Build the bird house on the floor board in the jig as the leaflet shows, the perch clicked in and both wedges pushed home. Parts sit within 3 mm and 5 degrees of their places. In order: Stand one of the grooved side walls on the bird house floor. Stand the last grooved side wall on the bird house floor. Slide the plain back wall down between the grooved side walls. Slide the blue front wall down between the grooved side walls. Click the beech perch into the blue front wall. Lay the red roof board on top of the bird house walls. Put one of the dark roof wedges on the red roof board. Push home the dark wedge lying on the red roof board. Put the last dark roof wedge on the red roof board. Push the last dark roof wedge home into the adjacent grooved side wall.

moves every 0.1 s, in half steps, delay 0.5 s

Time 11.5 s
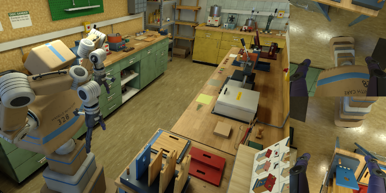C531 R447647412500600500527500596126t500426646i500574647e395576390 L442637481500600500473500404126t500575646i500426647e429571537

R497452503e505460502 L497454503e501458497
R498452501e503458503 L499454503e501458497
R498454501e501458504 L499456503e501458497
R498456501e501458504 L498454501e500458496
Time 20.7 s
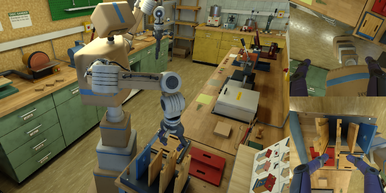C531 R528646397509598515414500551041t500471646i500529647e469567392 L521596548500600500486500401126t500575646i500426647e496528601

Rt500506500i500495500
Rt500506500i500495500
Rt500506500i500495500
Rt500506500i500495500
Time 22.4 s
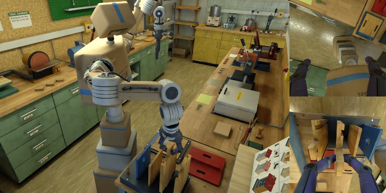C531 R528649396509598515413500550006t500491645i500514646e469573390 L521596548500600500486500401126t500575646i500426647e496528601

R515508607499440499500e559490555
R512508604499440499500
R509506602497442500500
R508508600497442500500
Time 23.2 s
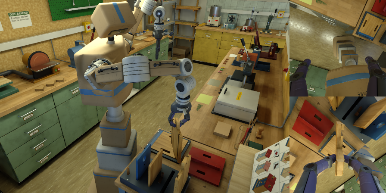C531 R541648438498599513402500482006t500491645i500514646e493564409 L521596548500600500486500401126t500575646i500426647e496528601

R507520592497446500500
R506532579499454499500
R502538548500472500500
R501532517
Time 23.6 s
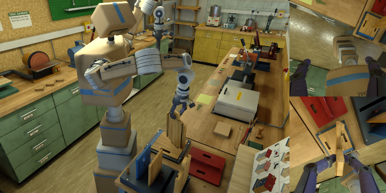C531 R543650458492599508417498444006t500491645i500514646e503563425 L521596548500600500486500401126t500575646i500426647e496528600

R499520501501498499500
hold
Rt500534476
hold
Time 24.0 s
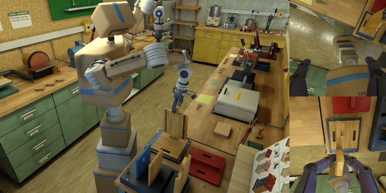C531 R545655477489599503445496417006t500491645i500514646e511565443 L521596548500600500486500401126t500575646i500426647e496528600

R496506499
R494500497
R493492499
R492488503498500496500
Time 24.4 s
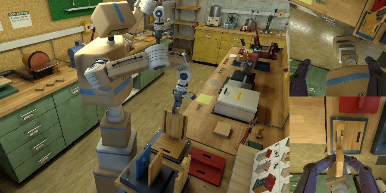C531 R545658480489599502449497414006t500491644i500514645e512567446 L521596548500600500486500401126t500575646i500426647e496528600

R490488507497500492500
R492490506497500492500
R493492502
hold
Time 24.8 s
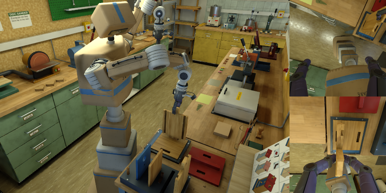C531 R545658480489599502449496414006t500491644i500514645e512567446 L521596548500600500486500401126t500575646i500426647e496528600

hold
hold
hold
R497498500
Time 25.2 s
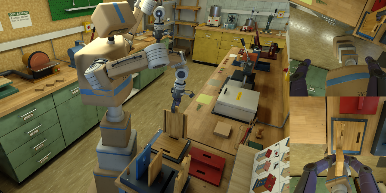C531 R544657481493600501449497414006t500491644i500514645e511565445 L521596548500600500486500401126t500575646i500426647e496528600

hold
R497498497
hold
hold
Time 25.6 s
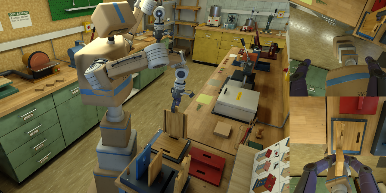C531 R544657480493600501449497414006t500491644i500514645e511565445 L521596548500600500486500401126t500575646i500426647e496528600

hold
R497496503501500501500
R499498504
R499502504500500503500
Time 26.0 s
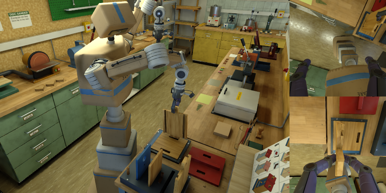C531 R544657480493600501449497414006t500491644i500514645e511565445 L521596548500600500486500401126t500575646i500426647e496528600

R499504501500500503500
R494504500
R492502503
R490502505
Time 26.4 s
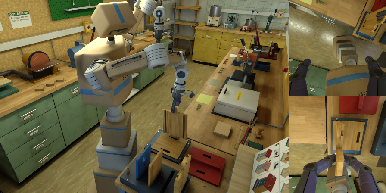C531 R544657480493600501449497414006t500491644i500514645e511565445 L521596548500600500486500401126t500575646i500426647e496528600

R493502502
R500504497501500501500
R505504494503500503500i500450457
R507502496504500504500
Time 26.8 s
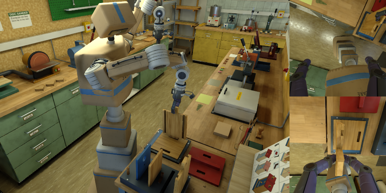C531 R544659481491600501449497414006t500491644i500514645e512566446 L521596548500600500486500401126t500575646i500426647e496528600

R507502496503500506500
R507502496502500504500
R507502496503500503500
R505502494503500503500
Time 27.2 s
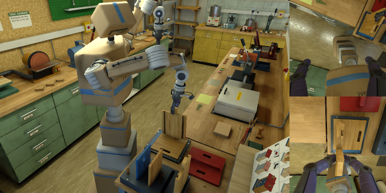C531 R544660481491600502449497414006t500491644i500514645e512567445 L521596548500600500486500401126t500575646i500426647e496528600

R504504496
R499508499
R497506500
hold
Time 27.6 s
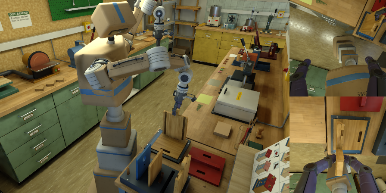C531 R546661480487599504449497414006t500491645i500514645e513569446 L521596548500600500486500401126t500575646i500426647e496528600

R497500500500500500500
hold
hold
Rt500519490i500469483
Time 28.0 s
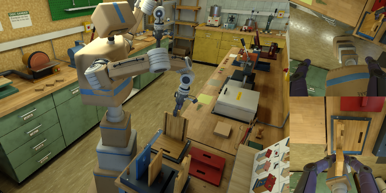C531 R547663479486599505449497414006t500491644i500514645e514571447 L521596548500600500486500401126t500575646i500426647e496528601

Rt500499500i500499500
Rt500498500i500502500
Rt500497500i500503500
Ri500502500
hold
R497494500t500493500i500505500
R497478500t500487501i500510501
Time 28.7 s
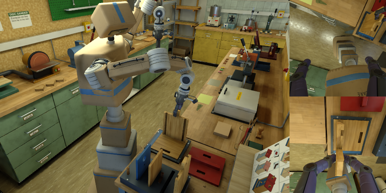C531 R547663479486599505449497414008t500490645i500515646e514571447 L521596548500600500486500401126t500575646i500426647e496528600

R497458500t500487501
R496430496500502500500i500505501
R495412485500508500500i500502500
R494426448500526500500
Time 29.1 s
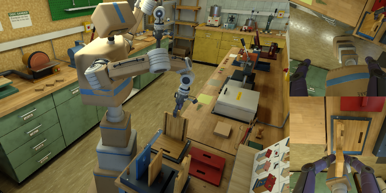C531 R547663479486599505449497414014t500487645i500518646e514571447 L521596548500600500486500401126t500575646i500426647e496528600

R491458407501546501500t500499500e470476423
R489486380501558501500
R488498372501562499500
R489504374500560500500
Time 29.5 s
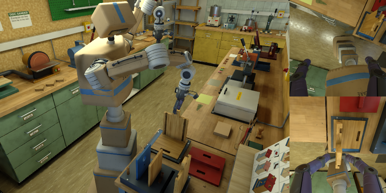C531 R547653479486599505449498414036t500474646i500526647e512566446 L521596548500600500486500401126t500575646i500426647e496528600

R489504374500562500500
R489504380500560500500
R490504381500560500500
R490504379500560500500
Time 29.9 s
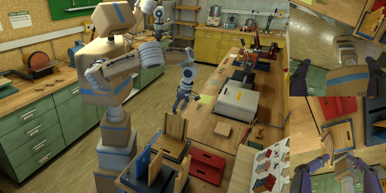C531 R546645460489599511424498435038t500473646i500527647e505560432 L521596548500600500486500401126t500575646i500426647e496527601

R490504381499560499500
R489502380499560499500
R489502383499560499500
R491502396499554499500
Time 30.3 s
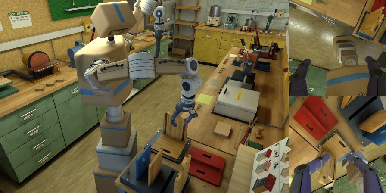C531 R544647433495599515403499475038t500472646i500527647e496564413 L521596548500600500486500401126t500575646i500426647e496527601

R493502408499546499500
R493500431500536500500
R495498449499528499500
R498496473499516499500
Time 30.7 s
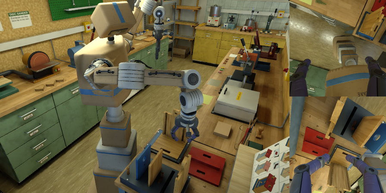C531 R543648408502599517402499518038t500472646i500527647e488568403 L521596548500600500486500401126t500575646i500426647e496527601

hold
hold
hold
hold
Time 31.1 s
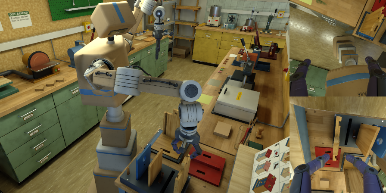C531 R542649389508598516412499548038t500472646i500527647e486571399 L521596548500600500486500401126t500575646i500426647e496528601

hold
R497498506
R497498509
hold
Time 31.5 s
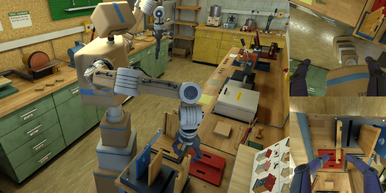C531 R542649387509598515414500552038t500472646i500527647e486572399 L521596548500600500486500401126t500575646i500426647e496528601

hold
hold
R494510500t500505500i500495500
R493524499
R493536499t500505500i500495500
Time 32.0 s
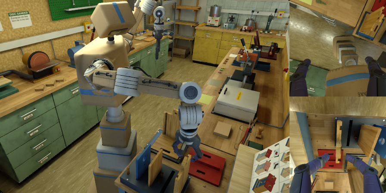C531 R542649388509598515414500551038t500472646i500527647e486572399 L521596548500600500486500401126t500575646i500426647e496527601

R496540502500500500500t500505500i500495500
R496538504t500505500i500495500
R496530504t500505500i500495500
R497516503t500505500i500495500
Rt500505500i500495500
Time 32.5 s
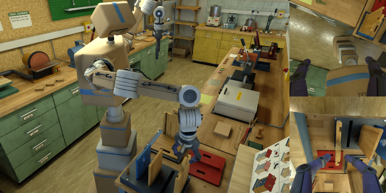C531 R541653387509598515414500551030t500477646i500523647e485573398 L521596548500600500486500401126t500575646i500426647e496527601

R497496503t500505500i500495500
Rt500505500i500495500
Rt500501500i500498499
Rt500515493i500477488
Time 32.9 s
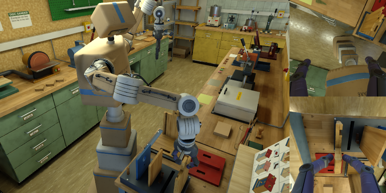C531 R541661387508598515414499551019t500482646i500518647e485578397 L521596548500600500486500401126t500575646i500426647e496528601

Rt500528482i500458471
Rt500537473i500450457
R497486503i500451458
R497470503t500535475i500450458
R497444506
R497418509
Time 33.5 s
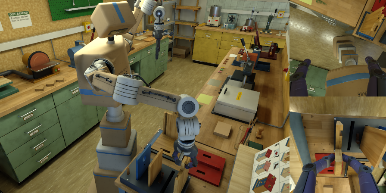C531 R541661387509598515414500551010t500487646i500513646e485578397 L521596548500600500486500401126t500575646i500426647e496527601

R508414529500510500500
R525430564500524503500
R532458592500536503500e515472522
R532480606500546503500e512482517
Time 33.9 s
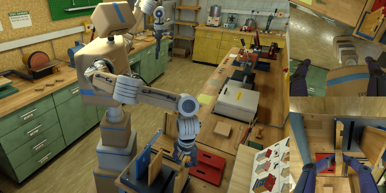C531 R541659387509598515414500551006t500489644i500513646e485577397 L521596548500600500486500401126t500575646i500426647e496528601

R518494604500552503500e506488511
R501502596500556503500e503496506
R485504584503558503500e499500499
R476506576503558503500e497494500
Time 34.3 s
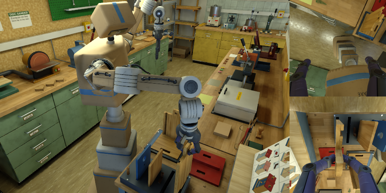C531 R544644392510598515418499558006t500490644i500513646e486570400 L521596548500600500486500401126t500575646i500426647e496527601

R470508573503560503500e502494504
R468508569500558503500e507498507
R467508570500560503500e512492514
R467508570502560504500e518486522
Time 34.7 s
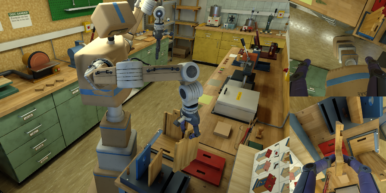C531 R548643413512599510444499583006t500490644i500513646e486567402 L521596548500600500486500401126t500575646i500426647e496528601

R467508568502560504500e522488526
R467508568502560504500e528492529
R468516566502558504500
R471526560501552501500
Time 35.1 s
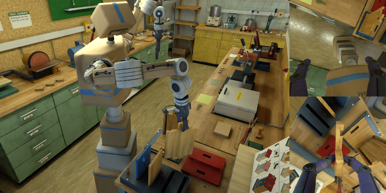C531 R543645428513599505482497598006t500490644i500513646e486566402 L521596548500600500486500401126t500575646i500426647e496528601

R478534545501540501500
R487536523501522501500
R495526509
R499510501
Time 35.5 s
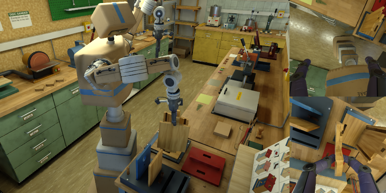C531 R537647442512599500524497597006t500490644i500513646e490563407 L521596548500600500486500401126t500575646i500426647e496528600

hold
hold
hold
R497496503
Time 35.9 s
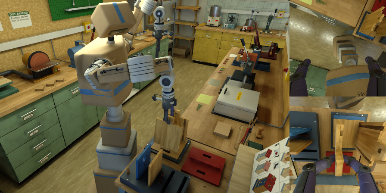C531 R533655451511599497550497586006t500490644i500513646e497566412 L521596548500600500486500401126t500575646i500426647e496528600

hold
R494498500503500500500
R494500497504500501500
R496504499
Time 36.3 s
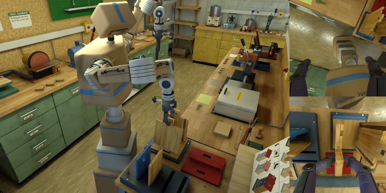C531 R533656451510599497551497586006t500490644i500513646e497567412 L521596548500600500486500401126t500575646i500426647e496528600

R497506500
R500506500
R504502498
R504502498
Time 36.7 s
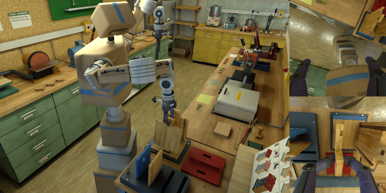C531 R533656451510599498551496586006t500490644i500513646e497567412 L521596548500600500486500401126t500575646i500426647e496528600

R499502501500500497500
R493504504498500496500
R488502508497500494500
R488502508
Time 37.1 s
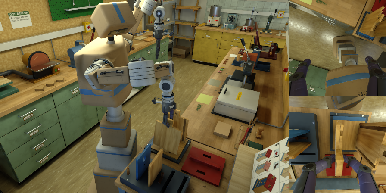C531 R532658450510600499551496586006t500490644i500513646e497569411 L521596548500600500486500401126t500575646i500426647e496528600

R489502509498500496500
R489502509497500494500
R488502508497500494500
R489502506
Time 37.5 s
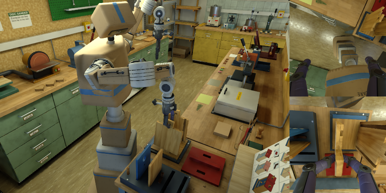C531 R533660450511599499551495586006t500490644i500513646e497570410 L521596548500600500486500401126t500575646i500426647e496528600

R493504504499500499500t500534477i500450457
R496506504
R497504503
hold
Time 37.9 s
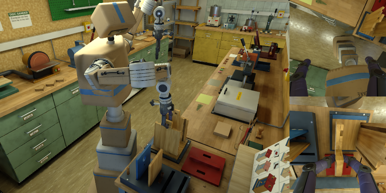C531 R531661451515599497551495586006t500490644i500513646e497570411 L521596548500600500486500401126t500575646i500426647e496528600

hold
Rt500522488i500465479
Rt500504499i500493498
Rt500498500i500501500
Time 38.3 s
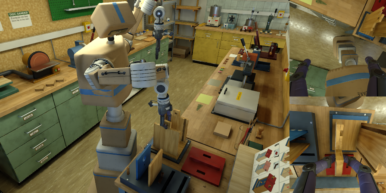C531 R530663452516599496550495586006t500490644i500513646e498571411 L521596548500600500486500401126t500575646i500426647e496528600

Rt500496500i500503500
Ri500503500
hold
Ri500501500
Rt500499500i500501500
R497496500t500498501
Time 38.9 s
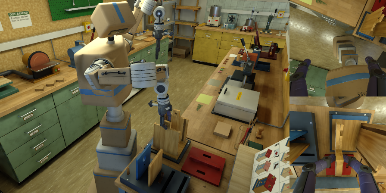C531 R530663452516599496550495586011t500487645i500515646e498571411 L521596548500600500486500401126t500575646i500426647e496528600

Rt500497501i500501500
Rt500497501i500501500
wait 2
R497480500t500494500i500506500
R497460500t500493500i500507500
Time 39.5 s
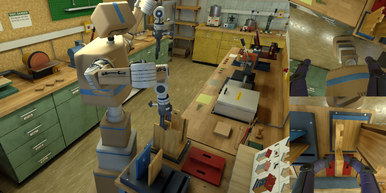C531 R530663452516599496550495586016t500484645i500517646e498571411 L521596548500600500486500401126t500575646i500426647e496528600

R497432500e477452501
R496416496500494500500e465434503
R488434475499474501500e451450482
R480468451497454503500
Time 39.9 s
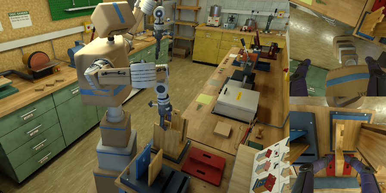C531 R530663451516599496550495586020t500481646i500518646e498571411 L521596548500600500486500401126t500575646i500426647e496528600

R478496439497442503500
R478510436497440503500
R477516437497440503500
R477516440496440502500
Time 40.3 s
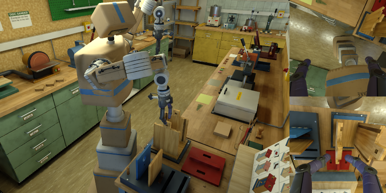C531 R529649450517599497547495588033t500475646i500525646e493562411 L521596548500600500486500401126t500575646i500426647e496527600

R477518440496440502500
R477518440496440502500
R475518439494440503500
R475516439494438503500
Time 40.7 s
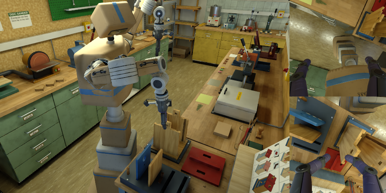C531 R525649438515599502509497600034t500475646i500525646e481563400 L521596548500600500486500401126t500575646i500426647e496528600

R477516440496438502500
R477516440496440502500
R478516444497444503500
R481514450497448503500
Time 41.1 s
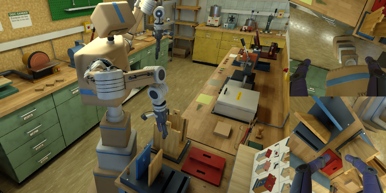C531 R521653425512599506468498595034t500475646i500525646e471570392 L521596548500600500486500401126t500575646i500426647e496528601

R484510461496460502500
R488506472497472500500
R492502488497484500500
hold
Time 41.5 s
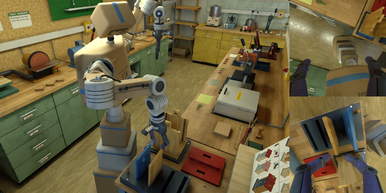C531 R516657412508599508431500573034t500475646i500525646e463576387 L521596548500600500486500401126t500575646i500426647e496528601

hold
hold
R499496501
R499502501t500505500i500495500
